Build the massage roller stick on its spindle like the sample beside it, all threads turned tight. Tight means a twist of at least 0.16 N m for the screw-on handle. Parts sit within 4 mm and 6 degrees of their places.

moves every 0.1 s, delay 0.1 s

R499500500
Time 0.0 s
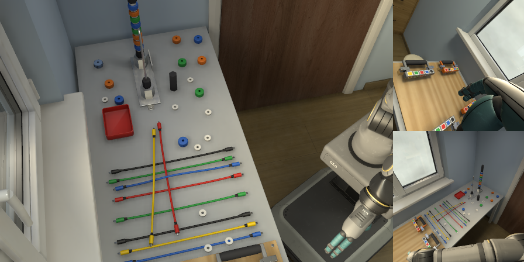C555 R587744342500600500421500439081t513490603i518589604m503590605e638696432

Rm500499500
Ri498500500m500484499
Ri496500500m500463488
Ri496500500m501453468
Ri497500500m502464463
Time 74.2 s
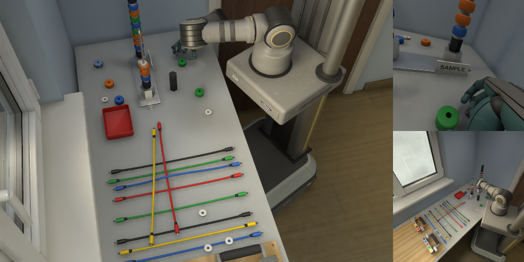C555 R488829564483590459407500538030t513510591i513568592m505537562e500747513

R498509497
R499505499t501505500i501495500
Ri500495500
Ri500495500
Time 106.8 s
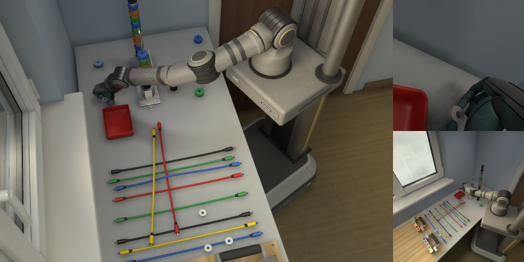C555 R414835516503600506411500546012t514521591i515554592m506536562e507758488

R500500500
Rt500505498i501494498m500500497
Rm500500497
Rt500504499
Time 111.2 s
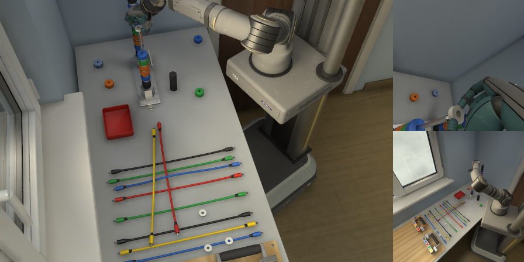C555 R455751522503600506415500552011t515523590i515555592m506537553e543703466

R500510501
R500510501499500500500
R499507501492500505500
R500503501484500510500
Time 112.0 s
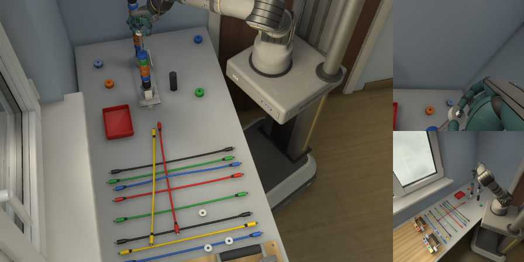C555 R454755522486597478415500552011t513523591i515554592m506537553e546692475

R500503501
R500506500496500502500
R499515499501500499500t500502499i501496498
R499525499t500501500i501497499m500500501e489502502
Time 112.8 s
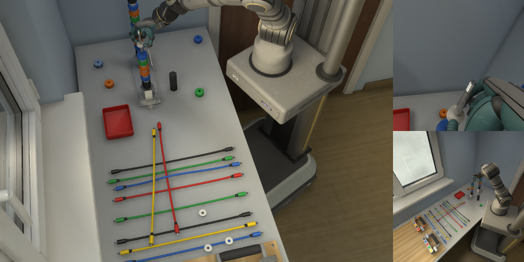C555 R454770521479591465415500552011t514523591i515554591m506537555e542686487

R500520500t500501500i501499500m500500499
R499511500t500499500i501500500m500500499
R499505500t500498500i500501500
Rt500498500i500502500
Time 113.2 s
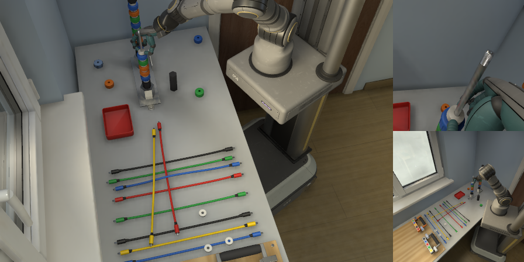C555 R454777521479591465415500552012t514522591i515555592m506537555e536690485

Rt500497500i500503500
Rt499494500i499506500m500500501
Rt499492501i499507500m500499504
Rt499493500m500500505
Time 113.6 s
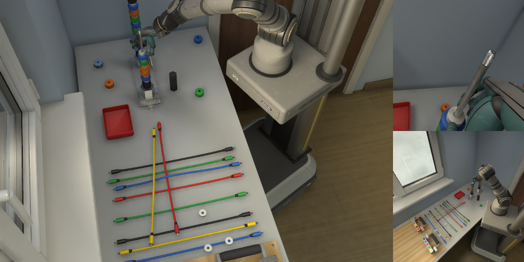C555 R454777521479591465415500552018t514517591i515559592m506537555e536690485

Ri499503500m500500505
Rm500500504
Rt500502500
hold
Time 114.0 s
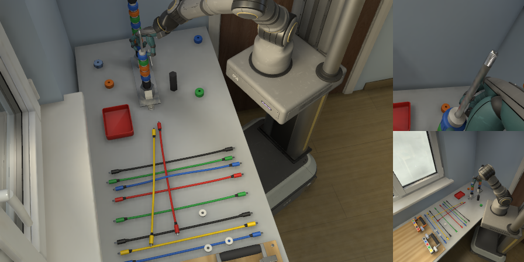C555 R454777521479591465415500552025t513512591i514563592m506537561e536690485

Rt501503500
R500500500
Re498509488
Re495518478
Re494525472
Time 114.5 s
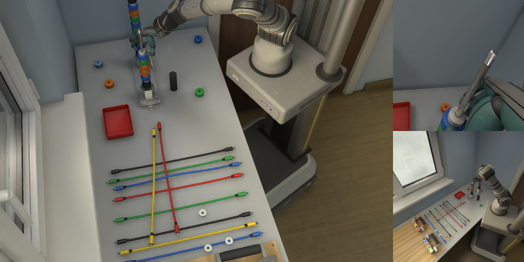C555 R454777521479591465415500552022t514515591i513563592m506537562e536691484

Re494528472
Re495528475
hold
hold
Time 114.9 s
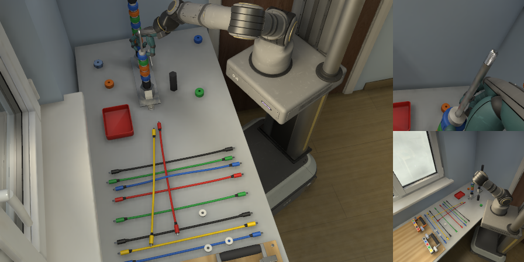C555 R454777521479591465415500552022t514515591i513563592m506537562e534701473

hold
R501500502t500499500i500501500
R506498509501501499500t499495500i500505500
R513498517503502498500
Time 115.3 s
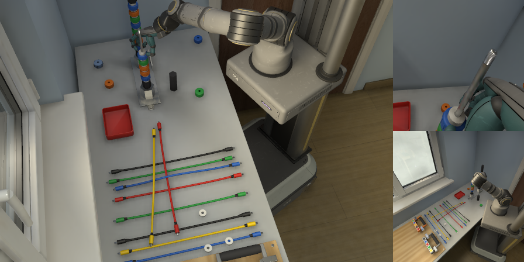C555 R455777522479591465415500552023t514515591i513564592m506537562e533702472

R521505516508507494500i499504500e510504489
R528514509514512490500
R536524501519515486500
R541532497520515484500
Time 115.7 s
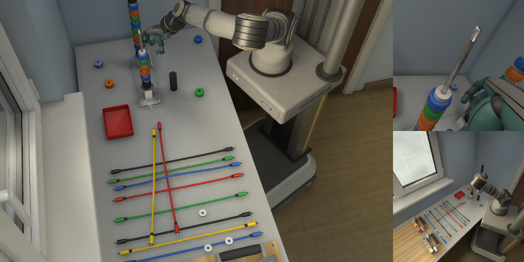C555 R463780527484596478421501561030t513510591i513569592m506537562e537704469

R545539495519514483500e531535467
R547543495517513483500e530546467
R548547494515513484500
R547549493513514485500
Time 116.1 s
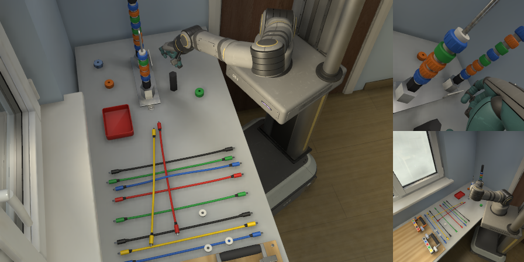C555 R481795526504600503433501574030t513510591i513569592m506537562e548715457

R545550491511515486500
R542549491510515486500e525553490
R536545493508513488500
R528538495505510491500
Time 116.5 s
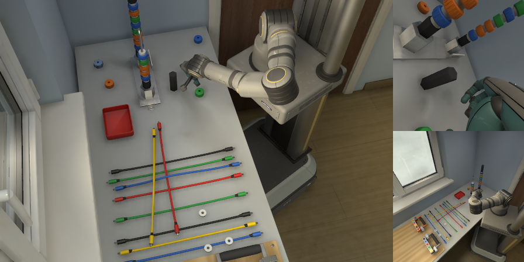C555 R499814523524596515447500585030t513510591i513569592m506537562e559735450

R516524497
R507510499500502498500
R501502500
hold
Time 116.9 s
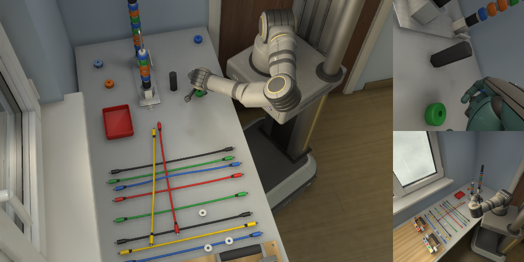C555 R505822522530594516453500588030t513510591i513569592m506537562e562743450

hold
R499510503
R500520506
R500525506
R500522505t500503500i500497500
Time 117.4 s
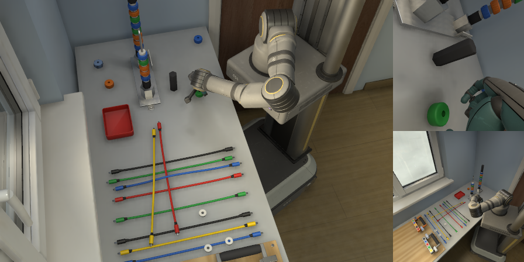C555 R505825523530594516453500588030t513510591i513569592m506537562e560744450

R500516502t501506500i501495500
R499511501i501495500
Ri501495500
Ri500495500
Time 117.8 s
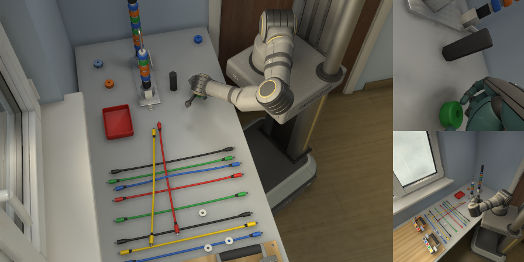C555 R505832524530594516453500588023t513515591i513565592m506537562e557748450

R500500501t500501500i500495500
Rt499497500i500499500
Rt499500499i500498499
R499498500t500501499m500500497e503503500
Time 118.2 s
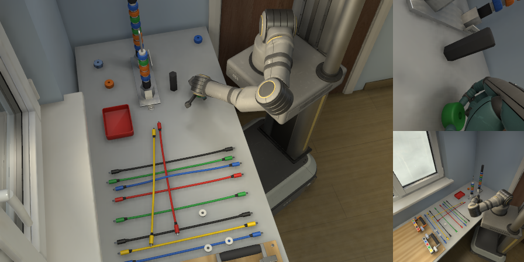C555 R505833524530594516453500588021t513515591i514560592m506537562e557748450

R497489502500499500500t501503499i501496499
R495477505500497500500
R489460509500493500500t500503500i501496499m500500497
R484448512500490500500i501496499
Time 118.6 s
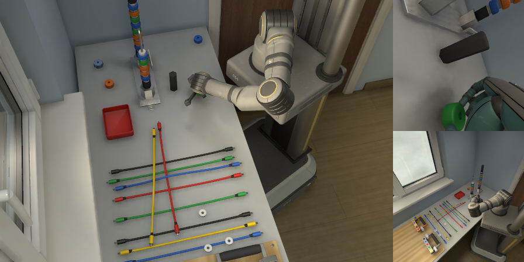C555 R504829525530594516452500588019t514516590i514559592m506537559e558747450

R480441514500489499500t499504499i500495498m500500497e496470500
R478439513500489499500t500504499m500500497e495471502
R477438511501490500500i500494498
R475439508501491500500t500505498m500500498
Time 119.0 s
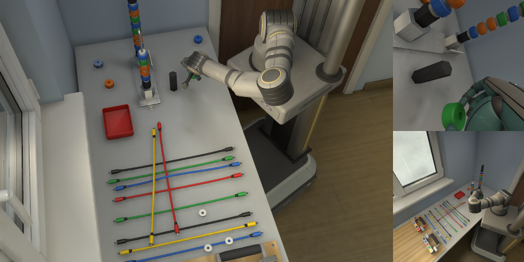C555 R498808529528594520441501580019t513517591i514559591m506537556e556735450

R474439506501492500500m500501498
R472439503500492500500i501493498e493481505
R470439501500493500500
R469440499501494500500
